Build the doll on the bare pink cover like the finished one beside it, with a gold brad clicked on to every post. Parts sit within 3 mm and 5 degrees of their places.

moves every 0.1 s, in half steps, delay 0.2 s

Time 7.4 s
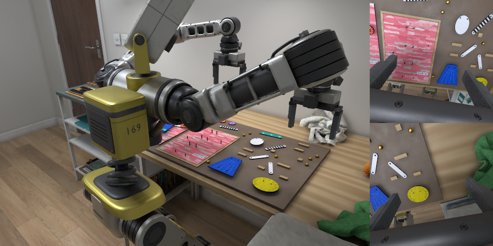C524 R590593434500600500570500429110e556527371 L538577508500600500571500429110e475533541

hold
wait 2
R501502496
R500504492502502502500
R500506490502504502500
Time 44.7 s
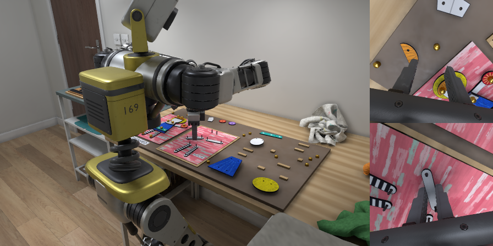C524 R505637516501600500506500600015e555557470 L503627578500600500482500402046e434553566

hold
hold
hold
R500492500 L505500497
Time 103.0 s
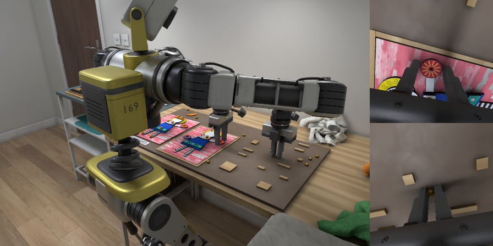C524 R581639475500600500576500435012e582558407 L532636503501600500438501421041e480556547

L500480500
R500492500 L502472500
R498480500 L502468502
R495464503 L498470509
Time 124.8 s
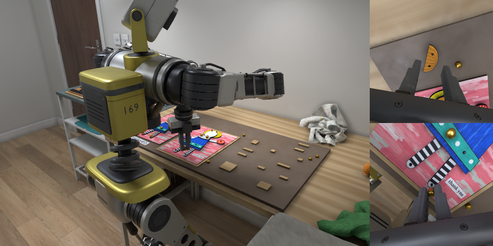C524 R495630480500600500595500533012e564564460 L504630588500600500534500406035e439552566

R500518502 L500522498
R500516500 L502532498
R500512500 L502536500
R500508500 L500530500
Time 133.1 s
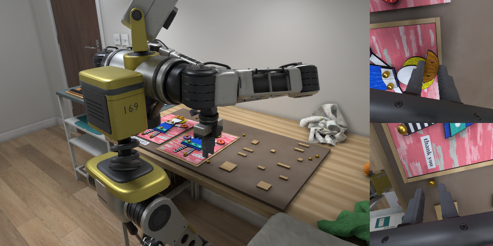C524 R517630468500600500565500576024e579555437 L525628534500600500582500557023e462549559

L505506487500484500500
hold
hold
L500500500
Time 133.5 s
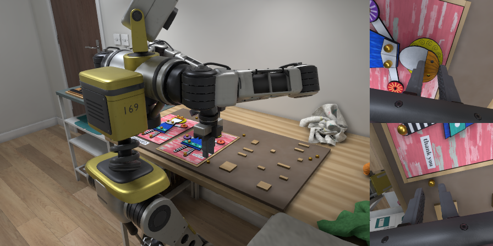C524 R517630468500600500565500576024e579555437 L528630527500600501566500575023e467550557

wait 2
L500504500
R500502500 L500506500
R502512500 L502508498
R502522500 L502510498
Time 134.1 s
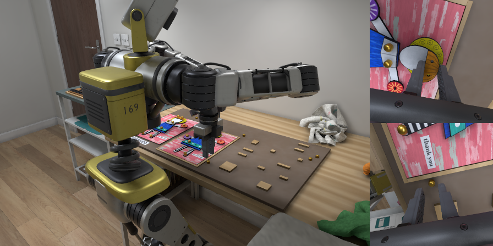C524 R517630468500600500565500576024e579555437 L528630527500600500565500576023e467550557

R502530500 L500510500
R500534502 L500510502
R500530500 L500508500
R500520500 L500508500
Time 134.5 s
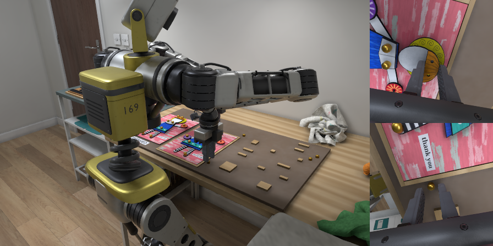C524 R517635468500600500565500576024e578558436 L528632527500600500566500576023e467551556

R500510500
hold
hold
hold
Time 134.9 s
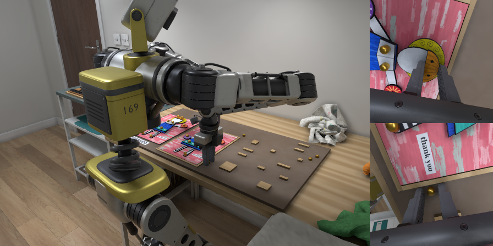C524 R517639468500600500565500576024e578560437 L528633527500600500566500576023e467552556

L500502500
L500506500
L500508500
L500506500
hold
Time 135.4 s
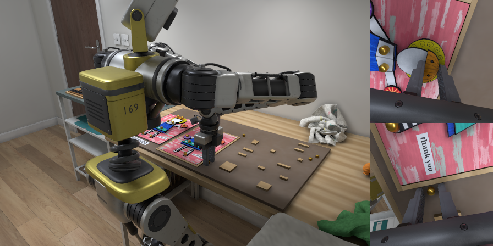C524 R517639468500600500565500576024e578561437 L528635527500600500566500576023e468553556

R500504500500500500476 L500500500500500500510
L500500500500500500507
hold
hold
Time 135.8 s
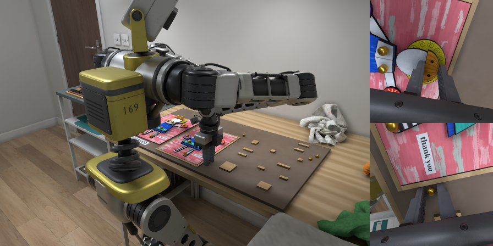C524 R517639468500600500565500576012e578561437 L528635527500600500566500576033e468553556

R500502500
R500492500 L500492500
R500478502 L500482500
R497464507 L500474500
R493458516 L500472500
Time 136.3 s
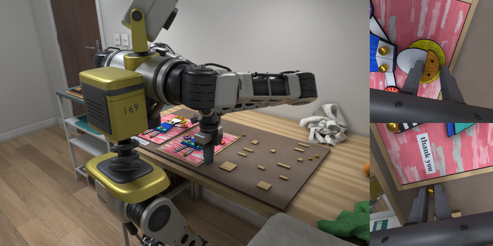C524 R517637468500600500565500576012e578560437 L528634527500600500566500576030e467553556

R484462540 L506474501500506500500e502482498
R476470564 L514480499498514500497e509484494
R470486584 L533488493498530500500
R467498590 L553494489500550500500
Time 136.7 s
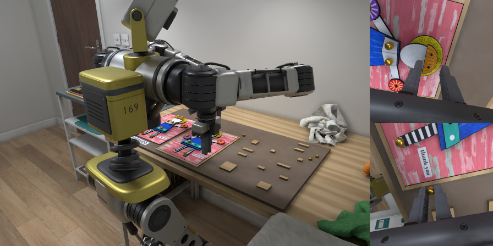C524 R515629474500600500565500576012e577556440 L529628527500600500568500573030e467550556

R469508580 L569498486500566500500
R476512562e467508547 L579500486500574500497
R485510538e479500529 L581504486500578498500
R496506519e490502512 L578508484502576498500
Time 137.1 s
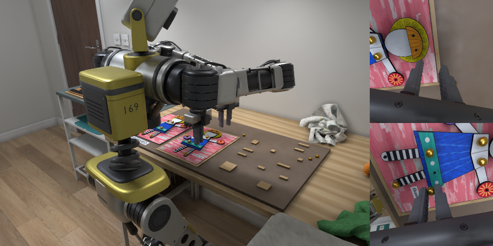C524 R508629491500600499565500576012e569556455 L541627525499600499591501542024e475550551

L567512487502564498500
L551514490500550500500
R498500500 L532510496500532498500
L516506499502516498500
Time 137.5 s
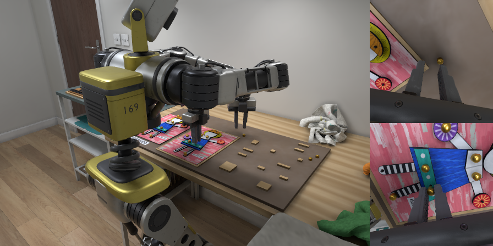C524 R507630495500600500565500576012e566557459 L556629522500600500600500492024e487555539

R500500500 L506502501
hold
L500500500500500500500
hold
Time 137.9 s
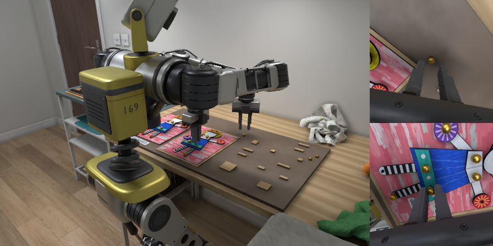C524 R507630495500600500565500576012e566557459 L559630522500600500598500481024e490558535

hold
R500502500
R500506500 L500502500
R498510500 L500512500
R498510500 L500524502
R500508500 L500532502
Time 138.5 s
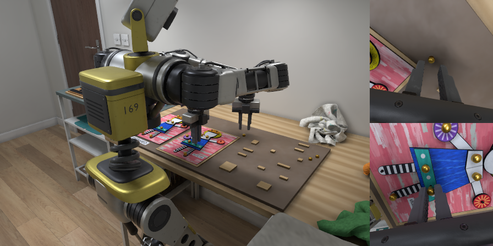C524 R507631495500600500565500576012e566557459 L559630522500600500598500481024e490558535

R500508500 L500536502
R500508500 L500530500
R500506500 L500520500
R500504500 L500510500
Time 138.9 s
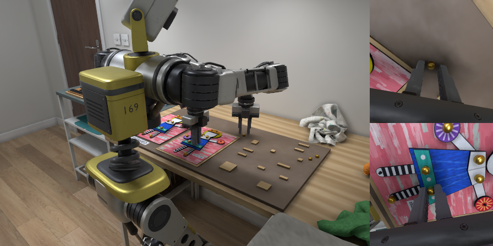C524 R506633495500600500565500576012e566558459 L559636522500600500598500481024e491562533

hold
hold
hold
R500500500500500500510
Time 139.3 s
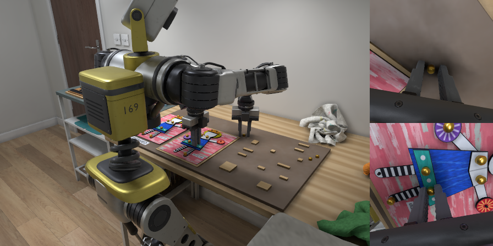C524 R506634495500600500565500576012e566559459 L559638522500600500598500481024e491563533

R500500500500500500507
hold
hold
R500494500
